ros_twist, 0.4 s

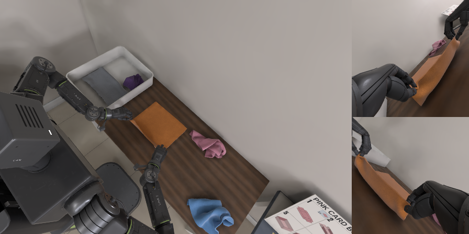R 411 -122 865, 42 27 -87, 82 30 49, 0, tips 13 35 103, 18 47 105, 4 46 105, -11 42 102, -24 43 92. L 410 129 867, 41 -27 -87, -79 38 -49, 0, tips 13 -36 103, 19 -47 106, 3 -47 104, -10 -42 102, -23 -44 91. Base. Camera 188 -304 1828, 40 24 -89, 70 -70 13

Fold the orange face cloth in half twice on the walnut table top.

right_twist: {linear: {x: -0.015, y: 0.000, z: -0.016}, angular: {x: -0.01, y: 0.02, z: 0.00}}
right_gripper: {position: 0.000}
right_thumb: {thumb_x: 0.000, thumb_y: 0.000, thumb_z: 0.000}
right_index: {index_x: 0.000, index_y: 0.000, index_z: 0.000}
right_middle: {middle_x: 0.000, middle_y: 0.000, middle_z: 0.000}
right_ring: {ring_x: 0.000, ring_y: 0.000, ring_z: 0.000}
right_little: {little_x: 0.000, little_y: 0.000, little_z: 0.000}
left_twist: {linear: {x: -0.015, y: 0.000, z: -0.016}, angular: {x: 0.02, y: 0.01, z: 0.00}}
left_gripper: {position: 0.000}
left_thumb: {thumb_x: 0.000, thumb_y: 0.000, thumb_z: 0.000}
left_index: {index_x: 0.000, index_y: 0.000, index_z: 0.000}
left_middle: {middle_x: 0.000, middle_y: 0.000, middle_z: 0.000}
left_ring: {ring_x: 0.000, ring_y: 0.000, ring_z: 0.000}
left_little: {little_x: 0.000, little_y: 0.000, little_z: 0.000}
cmd_vel: {linear: {x: 0.000, y: 0.000}, angular: {z: 0.000}}
